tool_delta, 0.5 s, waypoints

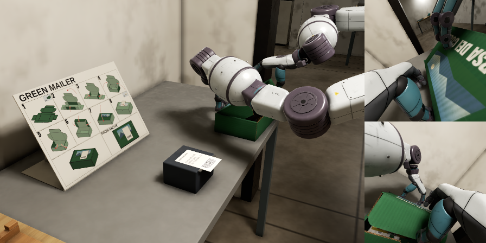R 315 440 1270, -23 95 19, -72 -30 63, 71, tips 21 12 153, 30 103 154, 6 104 154. L 168 546 1321, 11 99 -6, -37 -1 -93, 70, tips 21 -13 153, 30 -103 155, 6 -104 154. Base. Camera 596, 0 42 91, 100 0 0

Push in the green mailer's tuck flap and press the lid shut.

R506519525513499500498t502502500i500501500m500500500 L500499500500500499499t500500500i500500500m499500500 B499500500
